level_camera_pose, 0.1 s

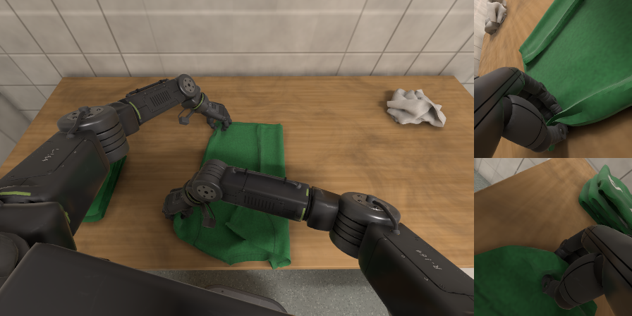R -149 599 224, 0 100 0, -100 0 -2, 6, tips 14 37 100, 18 53 104, 3 57 103, -10 57 102, -23 59 92. L -63 597 543, 0 99 14, -100 0 0, 11, tips 13 -30 103, 17 -51 104, 3 -55 104, -11 -53 102, -23 -55 92. Base. Head 14 55. Camera 1410, 0 82 57, 100 0 0
R463650306500600500400500498006t500500500i500500500m500500500r500500500l500500500 L484649386500599514400500500011t500500500i500500500m500500500r500500500l500500500 B500500500 E500500

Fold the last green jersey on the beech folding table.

R463650306500600500400500498026t499482505i500507502m500503502r500503500l500503500 L485650386500599514400500500023t500509502i500495502m500498501r500496500l500496500
